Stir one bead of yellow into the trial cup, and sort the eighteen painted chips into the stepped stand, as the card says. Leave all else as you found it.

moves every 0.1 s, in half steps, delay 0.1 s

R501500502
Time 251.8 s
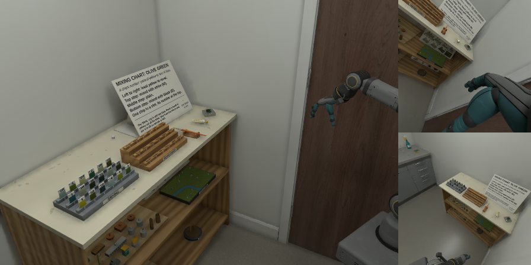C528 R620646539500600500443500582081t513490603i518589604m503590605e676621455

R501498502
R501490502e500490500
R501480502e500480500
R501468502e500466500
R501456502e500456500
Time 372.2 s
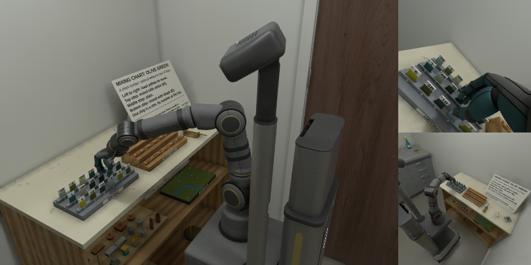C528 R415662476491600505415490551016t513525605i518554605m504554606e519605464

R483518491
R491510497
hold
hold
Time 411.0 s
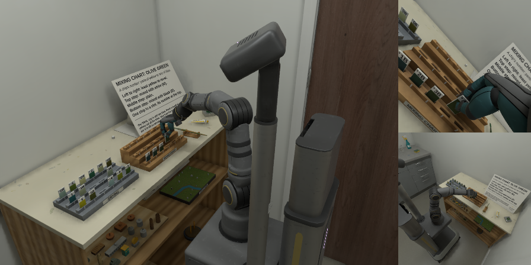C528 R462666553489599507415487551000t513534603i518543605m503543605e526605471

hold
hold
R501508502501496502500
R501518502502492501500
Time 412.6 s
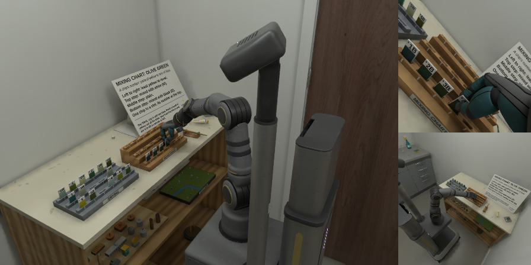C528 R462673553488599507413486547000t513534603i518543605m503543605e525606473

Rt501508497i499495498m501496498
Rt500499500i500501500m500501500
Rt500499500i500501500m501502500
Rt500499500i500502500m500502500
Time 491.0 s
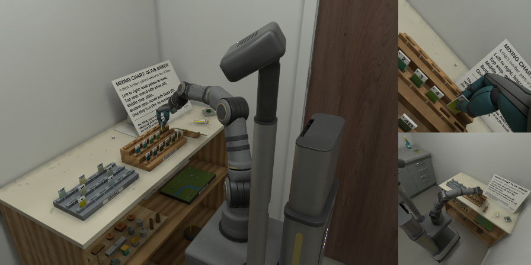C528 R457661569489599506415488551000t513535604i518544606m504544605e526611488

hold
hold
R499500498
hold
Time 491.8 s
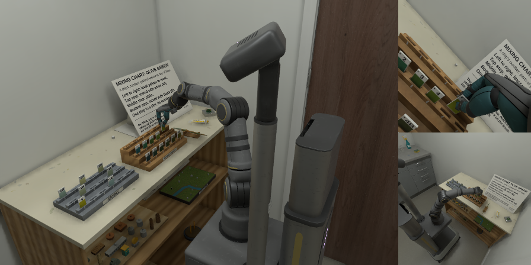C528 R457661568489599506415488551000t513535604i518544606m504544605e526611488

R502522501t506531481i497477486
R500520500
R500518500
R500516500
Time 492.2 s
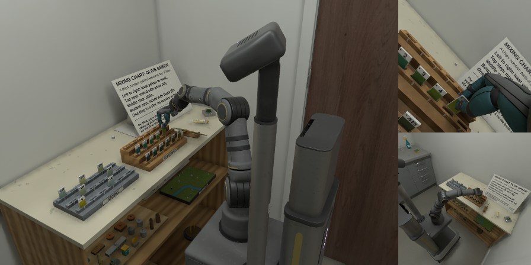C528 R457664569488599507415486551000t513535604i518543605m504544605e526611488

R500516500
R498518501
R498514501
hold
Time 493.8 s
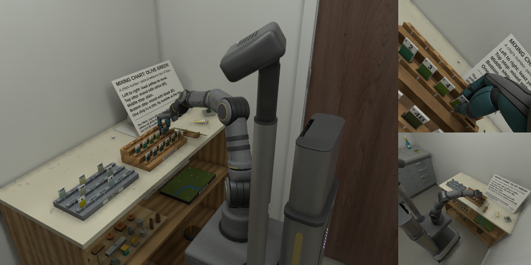C528 R457669568488599506415486551003t513531605i518546606m503547605e526611489

Rt500494500i500507500m501506500
hold
Ri500501500
hold
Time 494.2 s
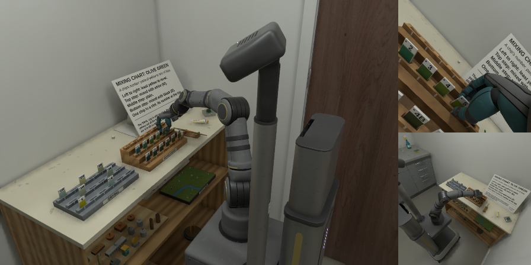C528 R457669568487599506415486551016t512525604i518554606m504553605e526611489

hold
R499480502
R498458501
R498430499
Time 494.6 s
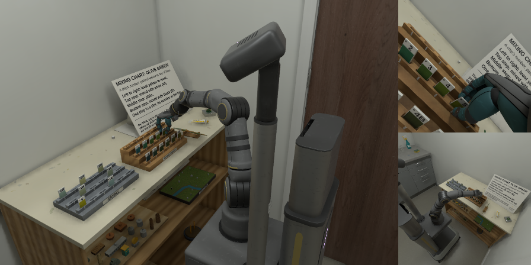C528 R457667569487599506415486551017t513525605i518554605m504553605e526611489

R495414489
R484406467
R469410440
R457438413
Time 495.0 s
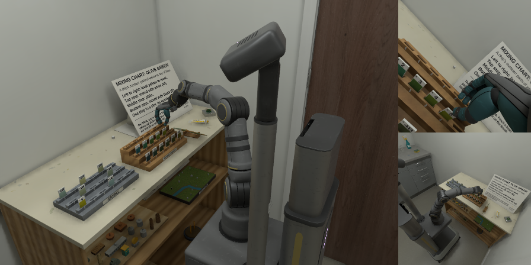C528 R456654566487599506415486551017t513525605i518554605m504553605e525609484

R446468391
R441494382
R437506377499500498500
R437512377
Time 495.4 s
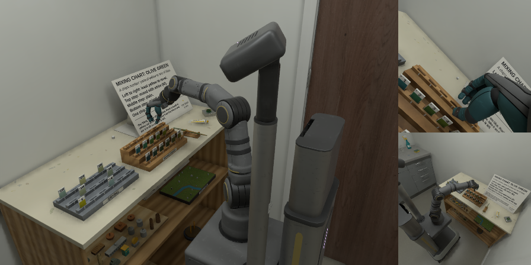C528 R447648549487599506415486551017t513525605i518554605m504553605e525606472

R437514377
R439514376
R437512377
R439512376
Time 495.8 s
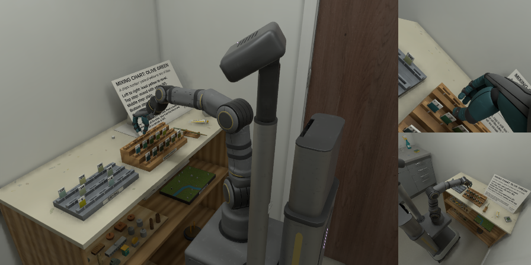C528 R437651529488599506415487552017t513525605i518554605m504553605e526605463

R437512377
R437514377499500498500
R437514377
R439514376
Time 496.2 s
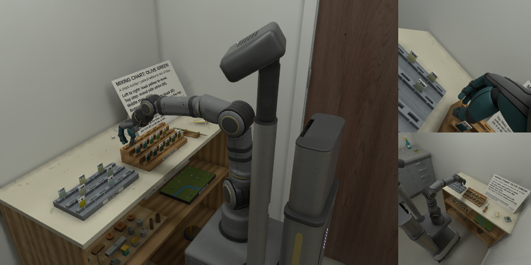C528 R427653509489599506415487552017t513525605i518554605m504553605e526605460

R440512378
R438512379500498500500
R438512379
R437512377e450512555
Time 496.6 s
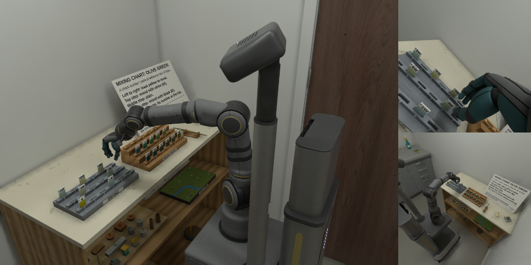C528 R417655489490599506415488551017t513525605i518554605m504553605e522605463

R438512379e435518555
R442512386498500501500e426524546
R445514395
R454520410500500500500
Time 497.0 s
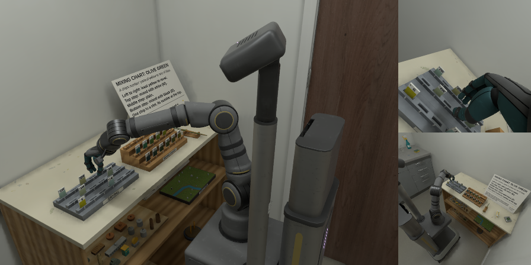C528 R407657470490599506415489551017t513525605i518554605m504553605e511608471

R463526426
R473534446
R483538463
R490530482
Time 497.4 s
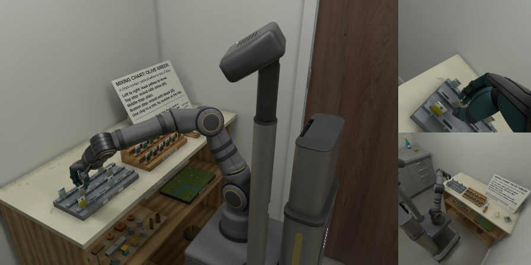C528 R401662458490599506415489551017t513525605i518554605m504553605e503612471

R496518493
hold
hold
hold
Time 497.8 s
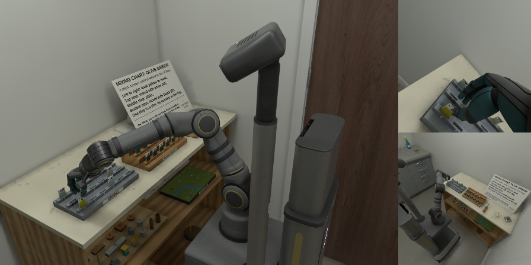C528 R400665456490599506415488551017t513525605i518554605m504553605e501613471

hold
hold
hold
R501498504
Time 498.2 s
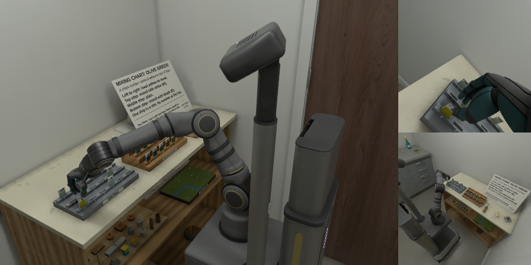C528 R400665456490599506415488551017t513525605i518554605m504553605e502613471

hold
hold
hold
R501518502
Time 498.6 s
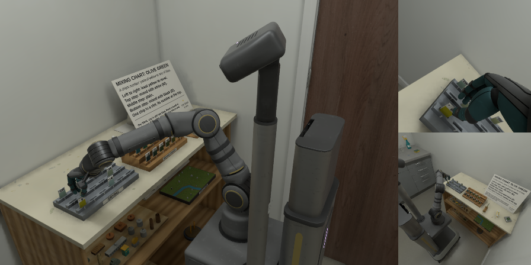C528 R401665456490599506415488551017t513525605i518554605m504553605e502612471

R501536502
R499550502
R499550502
R501536502
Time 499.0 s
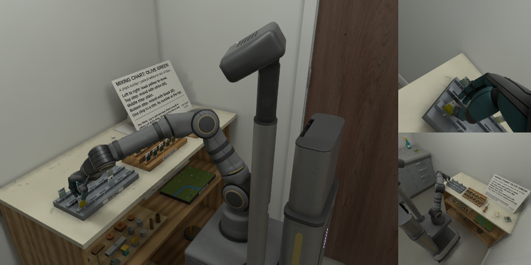C528 R400670456490599506415489551017t513525605i518554605m504553605e501613471

hold
hold
Rt500503500i500498500m499497500
Rt500505500i500496500m499495500
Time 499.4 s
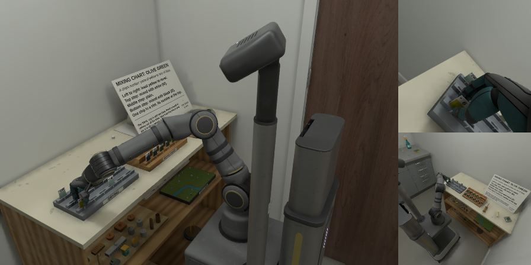C528 R401674456490599506415489551016t513525605i518554605m504553605e500613471

Rt500505500i500496500m500495500
Rt500505500i500495500m500495500
Rt500505500i500495500m500494500
Rt500505500i500495500m500494500
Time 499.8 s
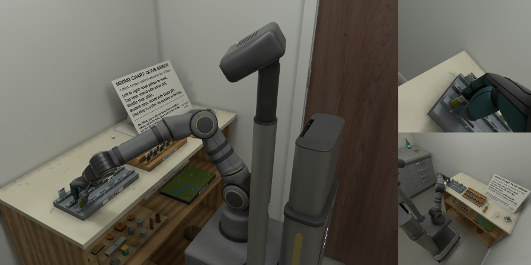C528 R401674456490599506415488551005t513530605i518549605m503547606e500613471

Rt500505500i500495500
Rt500501500i500496500m500499499
Rt501513495i499492497m500495497
Rt503526487i498485492m501490495
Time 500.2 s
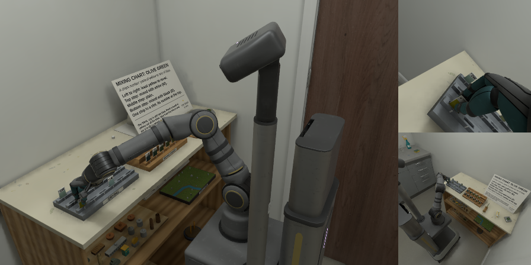C528 R400674456490599506415488551000t513532605i518545606m503544606e500613471

Rt505534479i498480488m501487493
Rt505532480
Rt505533480i495480489m500485492
Ri497479488
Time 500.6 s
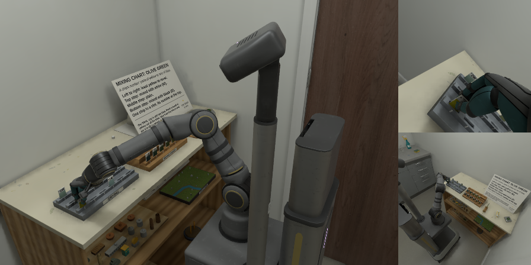C528 R401674456490599506415488551000t513535604i518544605m505544606e500613471

Rt505532481
hold
hold
R500480500
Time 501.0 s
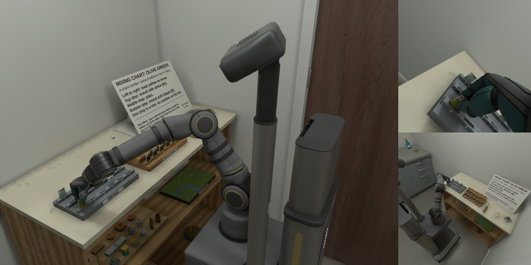C528 R400674456490599506415488551000t513535604i518544605m504544606e500613471

R501458502
R502428506
R506408513
R517400537e537484503
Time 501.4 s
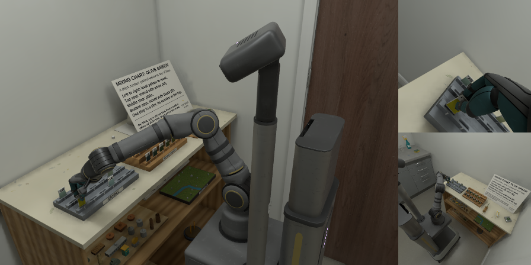C528 R401667456490599506415488551000t513535604i518544605m504543606e502612471

R531404562
R546426590
R556452608
R561472619
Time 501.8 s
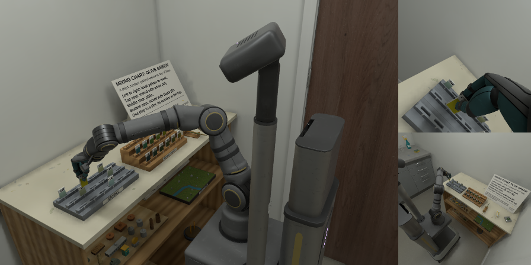C528 R406652466490599506415488551000t513535604i518544605m504543606e512608470

R563484625
R563488625
R562488627
R562488627
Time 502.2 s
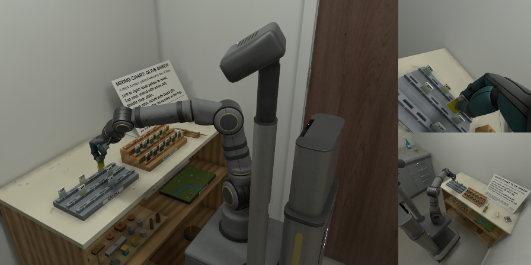C528 R416650486490599506415488551000t513535604i518544605m504543606e523605462

R562488627
R563488625
R563488625
R563488625
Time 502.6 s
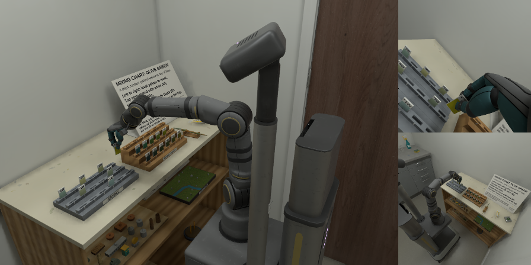C528 R426648506490599506415488551000t513535604i518544605m504543606e525605459

R564490627
R564490627
R564490627
R564490627
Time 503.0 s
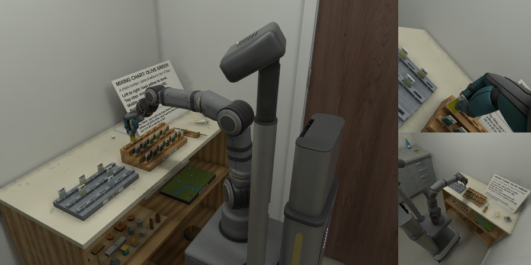C528 R436646526490599506415488551000t513535604i518544605m504543606e525605465

R563490625
R564490627
R563490625
R563490625
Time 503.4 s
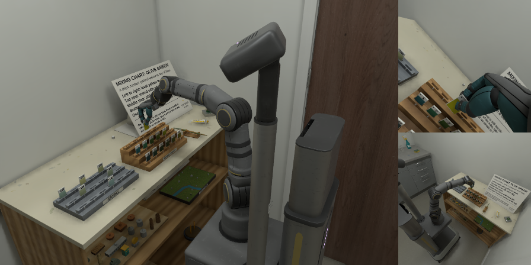C528 R446644546490599506415489551000t513535604i518544605m504543606e525606475

R563492625e507524584
R563504623e510530587
R561520619t504532481i498479488m500486491
R551554597
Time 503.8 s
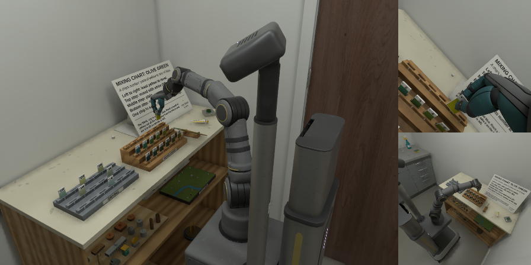C528 R456643566490599506415489551000t513535604i518544605m504543606e526611489

R537582574
R522592544502502501500
R508580520
R504552505
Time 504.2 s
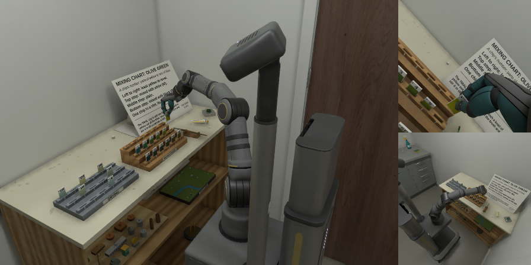C528 R462656578490599506415488551000t513535604i518544605m504543605e527614495

R500526500
hold
hold
hold
